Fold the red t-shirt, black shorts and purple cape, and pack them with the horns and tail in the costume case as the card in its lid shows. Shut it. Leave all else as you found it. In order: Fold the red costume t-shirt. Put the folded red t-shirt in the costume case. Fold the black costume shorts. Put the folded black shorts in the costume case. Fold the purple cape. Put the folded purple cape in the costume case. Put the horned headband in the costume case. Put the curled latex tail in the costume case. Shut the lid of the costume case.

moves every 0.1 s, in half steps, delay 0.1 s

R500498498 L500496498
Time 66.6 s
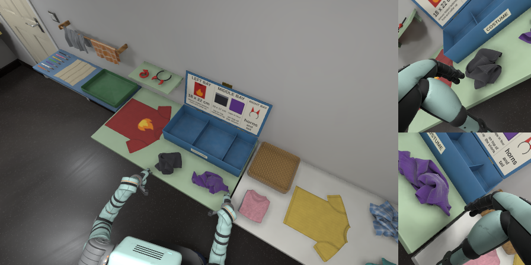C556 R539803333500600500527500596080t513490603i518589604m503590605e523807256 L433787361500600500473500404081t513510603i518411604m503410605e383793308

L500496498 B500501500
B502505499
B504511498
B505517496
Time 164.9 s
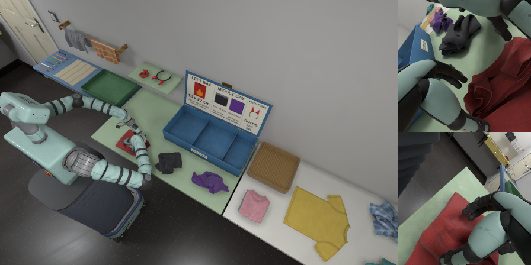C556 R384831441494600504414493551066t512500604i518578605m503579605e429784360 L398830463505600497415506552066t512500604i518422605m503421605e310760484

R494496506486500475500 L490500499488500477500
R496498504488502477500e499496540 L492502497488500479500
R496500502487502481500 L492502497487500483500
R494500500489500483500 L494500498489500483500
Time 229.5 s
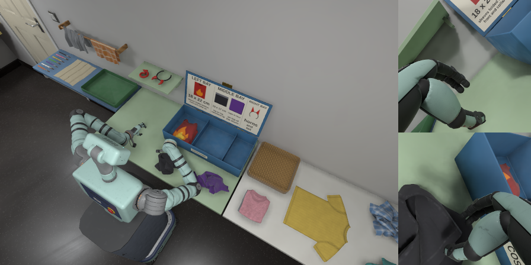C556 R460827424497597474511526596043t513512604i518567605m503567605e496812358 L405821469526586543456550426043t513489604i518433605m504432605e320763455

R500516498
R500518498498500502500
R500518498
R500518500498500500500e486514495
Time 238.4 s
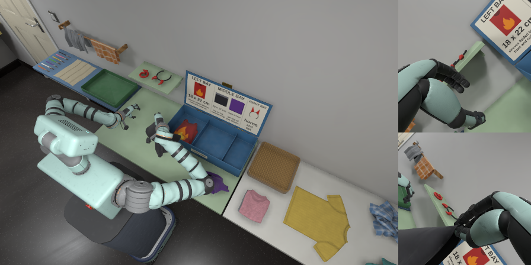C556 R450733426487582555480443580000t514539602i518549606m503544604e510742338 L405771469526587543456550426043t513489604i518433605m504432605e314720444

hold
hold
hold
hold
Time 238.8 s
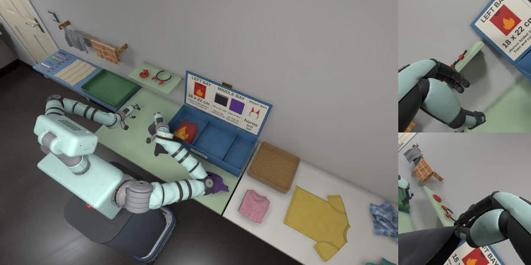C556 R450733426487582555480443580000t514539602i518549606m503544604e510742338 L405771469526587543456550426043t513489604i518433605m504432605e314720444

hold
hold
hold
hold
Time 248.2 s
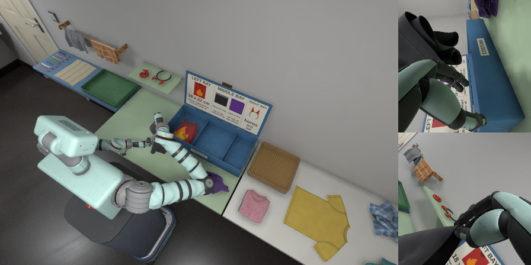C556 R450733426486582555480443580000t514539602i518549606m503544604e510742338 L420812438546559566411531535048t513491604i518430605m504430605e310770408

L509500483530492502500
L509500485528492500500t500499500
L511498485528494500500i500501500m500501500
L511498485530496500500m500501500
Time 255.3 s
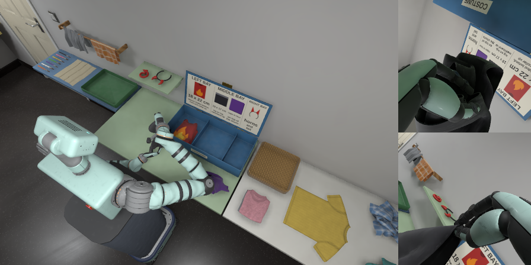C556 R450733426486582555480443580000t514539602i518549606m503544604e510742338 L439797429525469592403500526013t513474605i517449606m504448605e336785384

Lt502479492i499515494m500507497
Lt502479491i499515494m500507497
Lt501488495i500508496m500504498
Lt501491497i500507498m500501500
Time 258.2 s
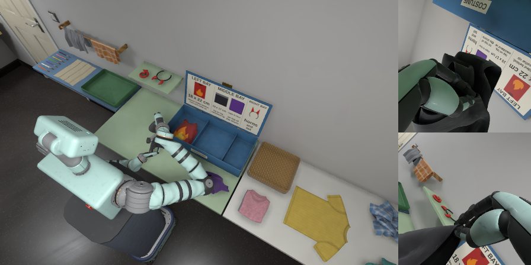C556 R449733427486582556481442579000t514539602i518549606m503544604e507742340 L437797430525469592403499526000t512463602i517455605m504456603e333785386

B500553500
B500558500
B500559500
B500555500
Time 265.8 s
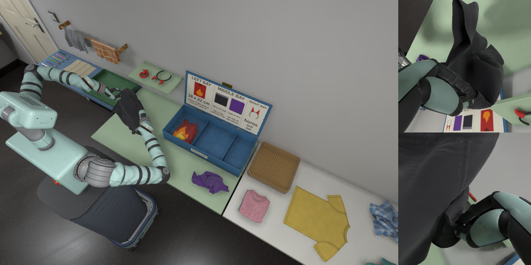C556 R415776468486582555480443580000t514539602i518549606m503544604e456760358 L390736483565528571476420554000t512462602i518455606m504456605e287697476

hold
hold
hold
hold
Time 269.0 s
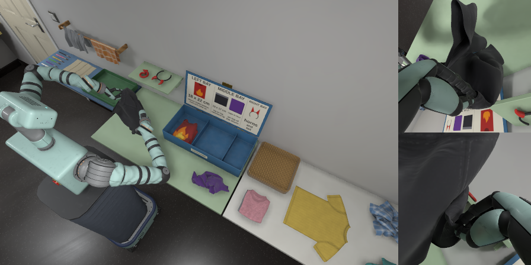C556 R415776468486582555480443580000t514539602i518549606m503544604e456760358 L390736483565528571476420554000t512462602i518455606m504456605e287697476

hold
hold
R498498498t503523487
Rt501515493i498483493m501496498
Rt499499500i499494497m500503500
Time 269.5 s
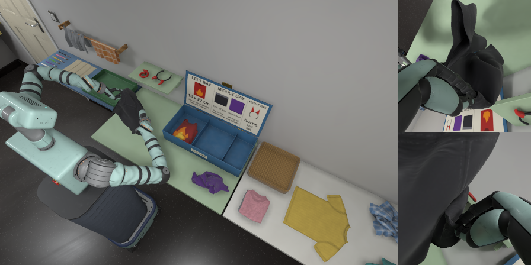C556 R415776468486582555480443580000t514539602i518549606m503544604e456760358 L390736483565528571476420554000t512462602i518455606m504456605e287697476

R500498498t499489502i500501499m500507501
Ri501500499
Rt498484502i500506499m500511501
Rt499493501i500504500m500505501
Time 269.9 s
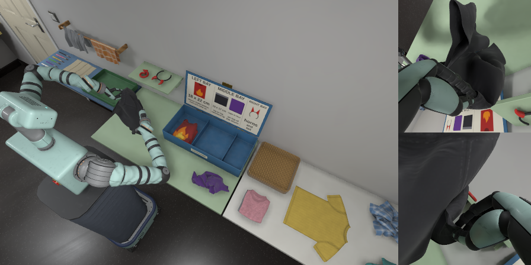C556 R415776468486582555480443580005t513532604i518549605m503549605e456760358 L390736483565528571476420554000t512462602i518455606m504456605e287697476

Rt500494500i500506500m500506500
hold
Rt500498500m500502500
hold
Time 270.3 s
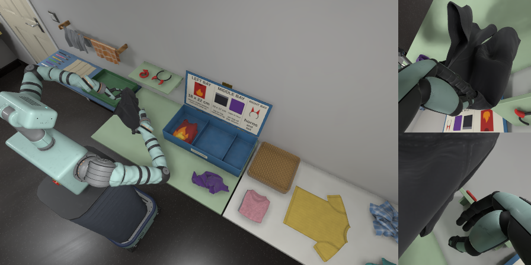C556 R415776468486582555480443580020t513523604i518555605m503556605e456760358 L390736483565528571476420554000t512462602i518455606m504456605e287697476

hold
hold
hold
R507496486t500498500i500502500m500502500
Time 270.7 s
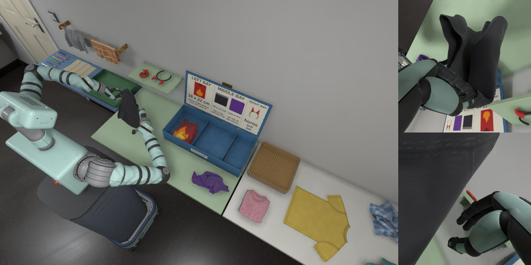C556 R415776468486582555480443580022t513522604i518556605m503557605e456760358 L390736483565528571476420554000t512462602i518455606m504456605e287697476

R514494473502498500500t500497500i500503500
R521492457502496500500t500495500i500505500m500505500
R524492448500494500500t500498500i500502500m500502500
R516494445500492500500t500495500i500505500m500505500
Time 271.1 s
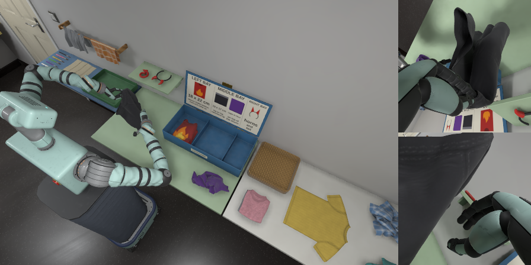C556 R419775461485582556479442579029t512519604i518560605m503560605e461756350 L390737483565528571476420554000t512462602i518455606m504456605e287697476

R508494444500490500500t500497500i500502500m500502500
R500498442500488500500t500495500i500505500m500505500
R495500437500486500500t500498500i500502500m500502500
R489500435500484502500t500496500i500504500m500504500
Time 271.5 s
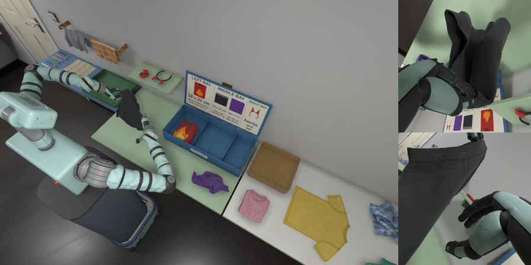C556 R421775450482582555473442577035t512515604i518563605m503563605e466751342 L390736483565528571476420554000t512462602i518455606m504456605e287697476

R485502439500482502500t500498500i500502500m500502500
R482504447500480500500t500497500i500503500m500502500
R481504456500478500500
R474512472498476500500
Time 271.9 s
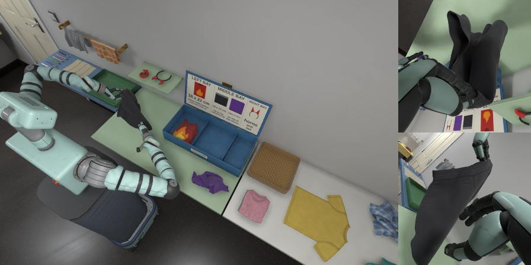C556 R418776437474581552464442573042t512512604i518567605m503567605e471742334 L390736483565528571476420554000t512462602i518455606m504456605e287697476

R469520484498474500500
R472520494500478500500
R476514498500484500500
R484506499500490500500
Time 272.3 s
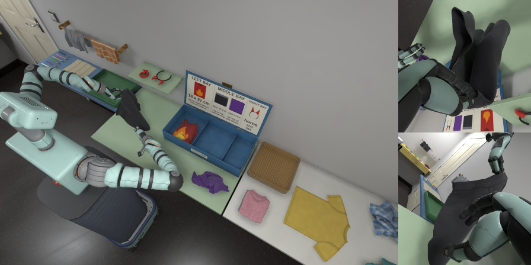C556 R412780433466581547452442566044t512511604i518568605m503567605e475731340 L390737483565528571476420554000t512462602i518455606m504456605e287697476

hold
hold
hold
R498498498
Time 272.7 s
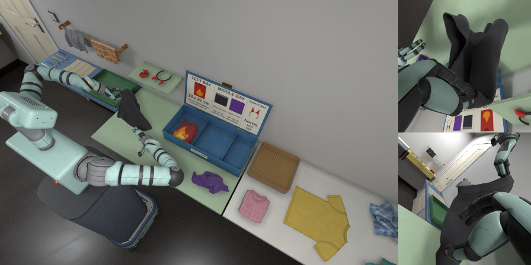C556 R410781433464581545449442563044t512511604i518568605m503567605e475730343 L390736483565528571476420554000t512462602i518455606m504456605e287697476

hold
hold
hold
hold
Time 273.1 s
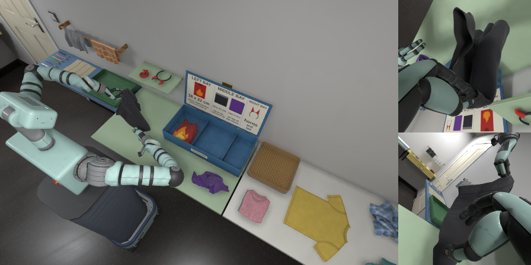C556 R410781433464581545449442563044t512511604i518568605m503567605e475730343 L390736483565528571476420554000t512462602i518455606m504456605e287697476

hold
hold
hold
hold
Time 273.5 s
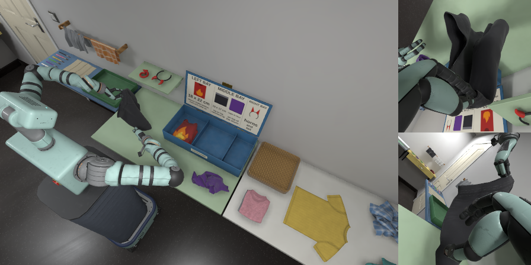C556 R410781433464581545449442563044t512511604i518568605m503567605e475730343 L390736483565528571476420554000t512462602i518455606m504456605e287697476

hold
hold
hold
hold
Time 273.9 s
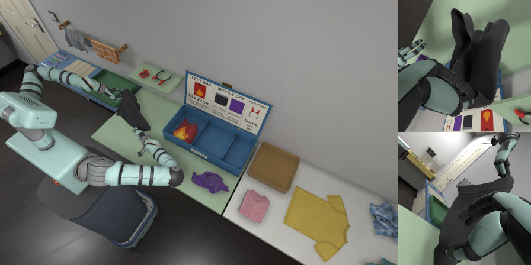C556 R410781433464581545449442563044t512511604i518568605m503567605e475730343 L390736483565528571476420554000t512462602i518455606m504456605e287697476

hold
hold
hold
hold
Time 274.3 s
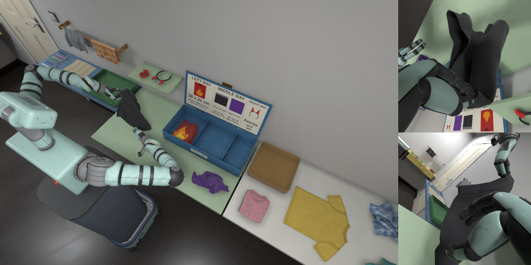C556 R410781433464581545449442563044t512511604i518568605m503567605e475730343 L390736483565528571476420554000t512462602i518455606m504456605e287697476

hold
hold
hold
hold
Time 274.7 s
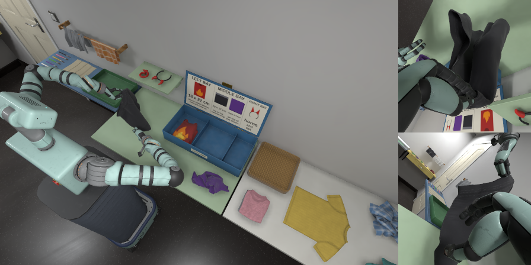C556 R410781433464581545449442563044t512511604i518568605m503567605e475730343 L390736483565528571476420554000t512462602i518455606m504456605e287697476

hold
hold
hold
hold
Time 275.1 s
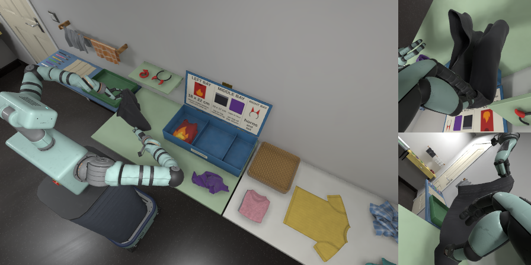C556 R410781433464581545449442563044t512511604i518568605m503567605e475730343 L390736483565528571476420554000t512462602i518455606m504456605e287697476

hold
hold
hold
hold
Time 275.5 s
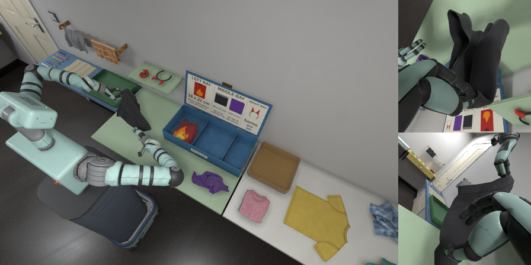C556 R410781433464581545449442563044t512511604i518568605m503567605e475730343 L390736483565528571476420554000t512462602i518455606m504456605e287697476

hold
R498498498500500498500
R490496499500502494500
R484492503503502488500
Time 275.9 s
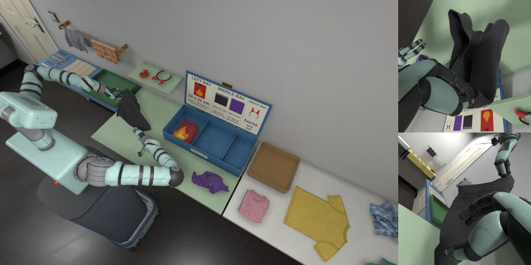C556 R410781433465582545448443564044t512511604i518568605m503567605e475730343 L390736483565528571476420554000t512462602i518455606m504456605e287697476

R476488504503504480500
R470486504506506474500
R470486504508506473500
R469486506508506473500
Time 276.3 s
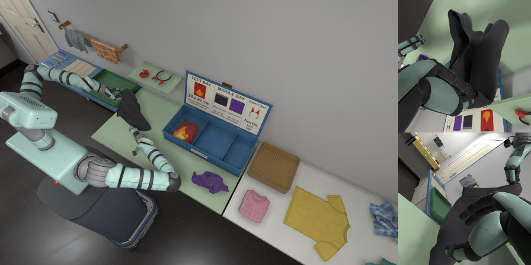C556 R405779434482585550441450563044t512511604i518568605m503567605e470743341 L390736483565528571476420554000t512462602i518455606m504456605e287697476

R469486508508506473500
R469488510508506473500
R467488508510504473500
R467488508510504473500
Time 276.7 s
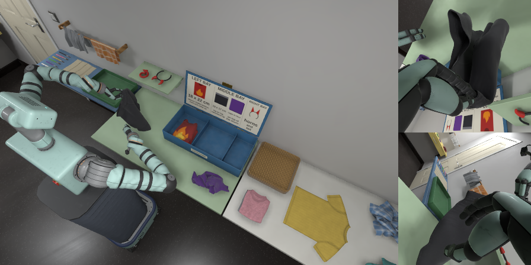C556 R399777437502583556434459563044t512511604i518568605m503567605e464753345 L390737483565528571476420554000t512462602i518455606m504456605e287697476

R467488508510504473500
R467488508510502473500
R469488510510500473500
R469488510510500473500
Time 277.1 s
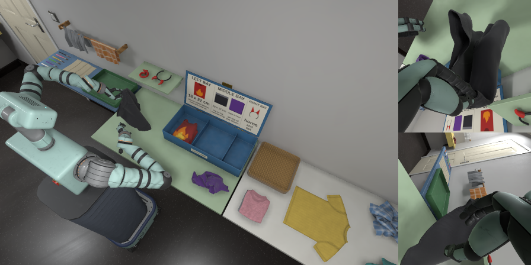C556 R393775439518577561428468562044t512511604i518568605m503567605e459759351 L390736483565528571476420554000t512462602i518455606m504456605e287697476

R467488510512500473500
R465486511514500469500
R465486511515498467500
R465486511515498467500
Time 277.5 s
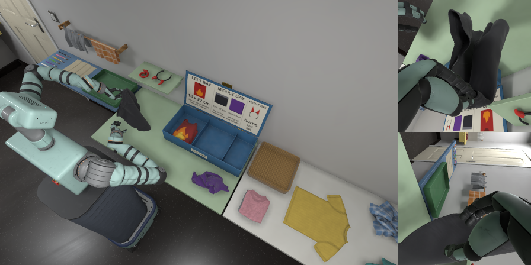C556 R387772442534565568422479559044t512511604i518568605m503567605e451764359 L390737483565528571476420554000t512462602i518455606m504456605e287697476

R465488513515496467500
R465488513514496469500
R467488512514496471500
R469490510514494475500
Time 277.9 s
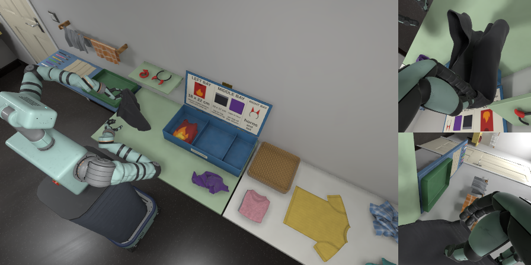C556 R379769446546547575417493555044t512511604i518568605m503567605e443767368 L389736483565528571476420554000t512462602i518455606m504456605e287697476

R473492512511496481500
R475494512507496486500e484494531
R481494517e488490529
R488498523500500498500
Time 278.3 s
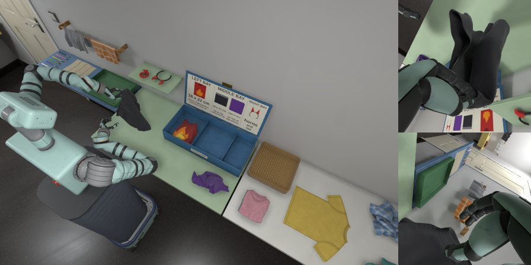C556 R373768449549535580415500552044t512511604i518568605m503567605e438767375 L389737483565528571476420554000t512462602i518455606m504456605e287697476

R498500532
R505502538
R511502535
R516502527
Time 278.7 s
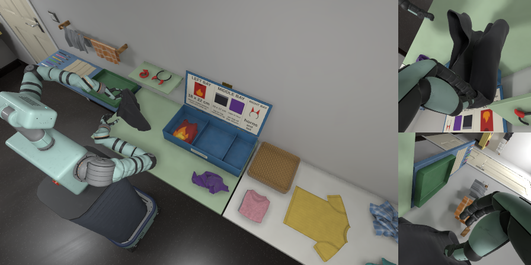C556 R373768457550535580415500553044t512511604i518568605m503567605e436765380 L389737483565528571476420554000t512462602i518455606m504456605e287697476

R516502521
R515504519
R515506519
R515506519
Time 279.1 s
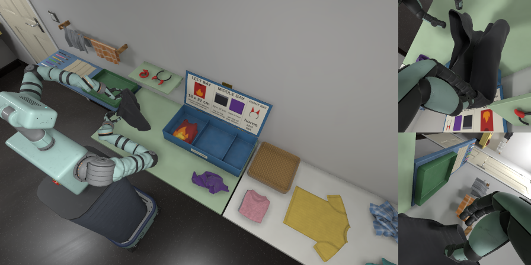C556 R377770464549535580415500553044t512511604i518568605m503567605e438762382 L389736483565528571476420554000t512462602i518455606m504456605e287697476

R511502515e511486509
R507502509
hold
hold
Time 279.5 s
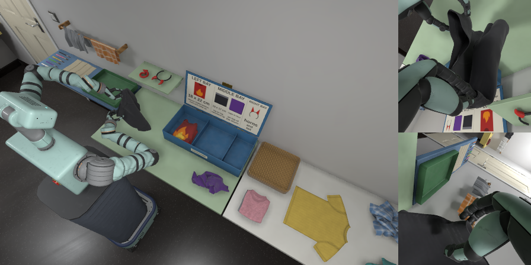C556 R378771467549535580415500552044t512511604i518568605m503567605e440760383 L389737483565528571476420554000t512462602i518455606m504456605e287697476

hold
hold
hold
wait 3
Rt501503500i500499500m500499500
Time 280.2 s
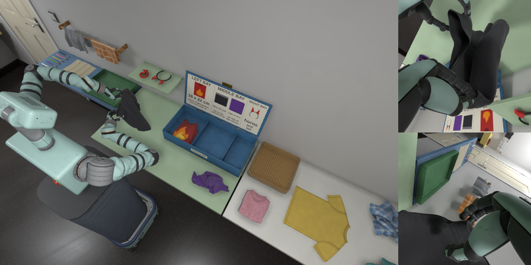C556 R378771466549535580415500552044t512511604i518568605m503567605e440760383 L389737483565528571476420554000t512462602i518455606m504456605e287697476

Rt501508499i500495500m500497499
Rt500504500m500496500
Rt501509499i499494499m500497499
Rt500500501i500499500m500499500
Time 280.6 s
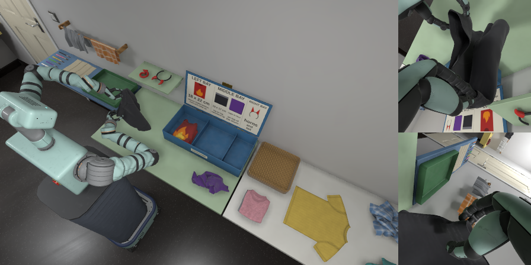C556 R378771466549535580415500552035t513516604i518564605m503564605e440760383 L389736483565528571476420554000t512462602i518455606m504456605e287697476

Rt500506500i500496500m500498500
Rt501512497i500491499m500495499
Rt499500500i500501500m500499500
Rt500505499i500497500m500498500
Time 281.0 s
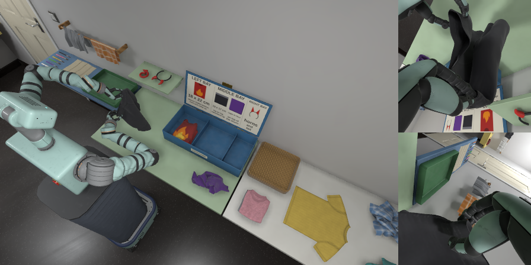C556 R378771466549535580415500552020t513525603i518557604m503560604e440760383 L389737483565528571476420554000t512462602i518455606m504456605e287697476

Rt499495502i500501501
Rt500500501m500500501
Rt501508498i500495499m500497500
Rt500501500i500497500m500496500
Rt499500500i500499500m500499500
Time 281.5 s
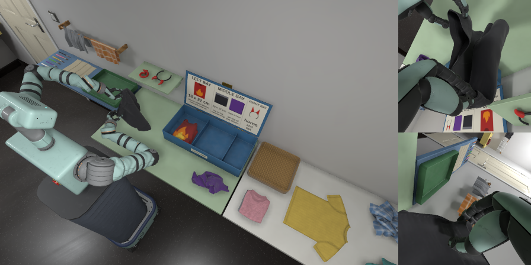C556 R378771466549535580415500552018t513527604i518556605m503559605e440760383 L389737483565528571476420554000t512462602i518455606m504456605e287697476

Rt500504499i500497499m500499499
Rt501513496i500492498m500497499
Rt502520492i499487496m500494498
Rt503522490i499485495m501492498
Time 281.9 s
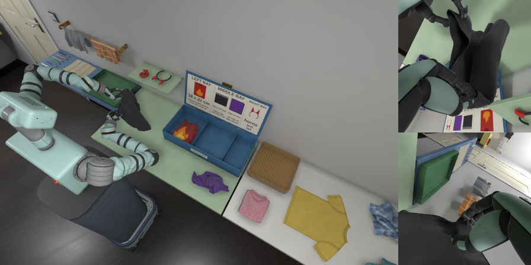C556 R378771466549535580415500552011t513530603i518552604m503557604e440760383 L389737483565528571476420554000t512462602i518455606m504456605e287697476

Rt502519491i499487495m501492498
Rt503518491i500486494
Rt503520490i500484493m500494498
Rt503520489
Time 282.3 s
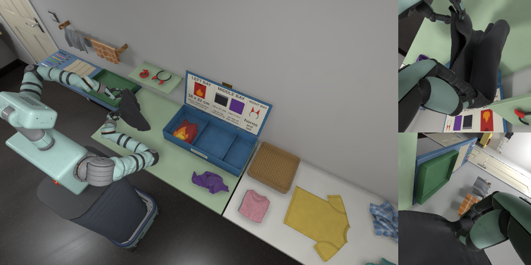C556 R378771466549535580415500552000t513538601i517549604m504551603e440760383 L389737483565528571476420554000t512462602i518455606m504456605e287697476

Rt503520489i498484493m500493498
Rt503520489
hold
Ri492488495m500492497
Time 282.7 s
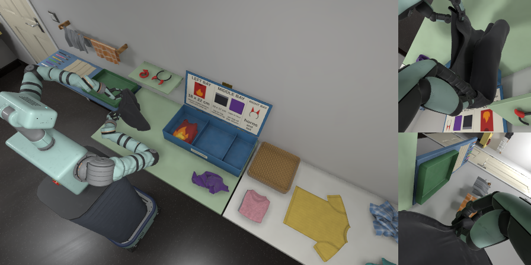C556 R378771466549535580415500552000t513540601i524545603m504550604e440760383 L389737483565528571476420554000t512462602i518455606m504456605e287697476

Rt504519490
Ri494486494
Rt508519490i500483492
Rt508520489m501490495
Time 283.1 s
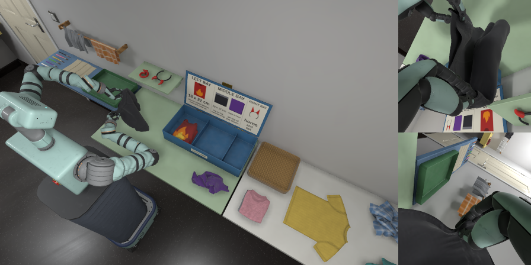C556 R378771466549535580415500552000t508541600i517547604m503551605e440760383 L389736483565528571476420554000t512462602i518455606m504456605e287697476

Ri497483492m501489495
Ri499482491
hold
hold
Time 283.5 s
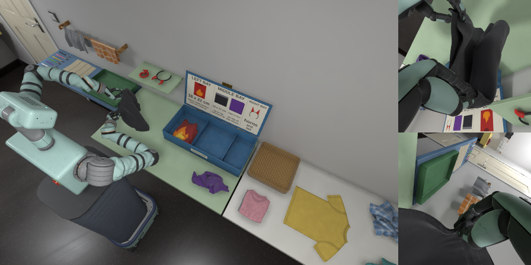C556 R378771466549535580415500552000t509541601i519546604m504551605e440760383 L389736483565528571476420554000t512462602i518455606m504456605e287697476

hold
hold
hold
R506494494498496496500 L498500500
